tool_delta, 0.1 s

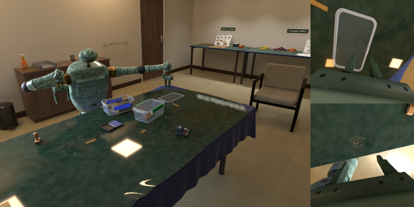R -736 607 1574, -1 100 -1, -70 -1 -72, 84. L 119 679 2152, -1 100 -2, -75 0 66, 34. Base. Camera 800, -1 38 93, 100 1 0

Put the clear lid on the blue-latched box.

R500500500500500500500 L478495503501498505500 B500500500
